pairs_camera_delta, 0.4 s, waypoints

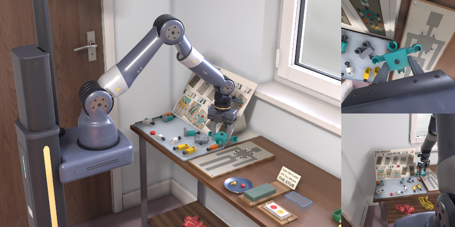R 209 91 2130, 0 91 41, 89 19 -41, 55. Base. Camera 1032, 0 -91 -41

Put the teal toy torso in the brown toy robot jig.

position x=+67 y=+20 z=-42 rotation rx=-0.5 ry=+22.0 rz=+9.7 grip=-10 | base forward=+0 left=+0 turn_left=+0.0
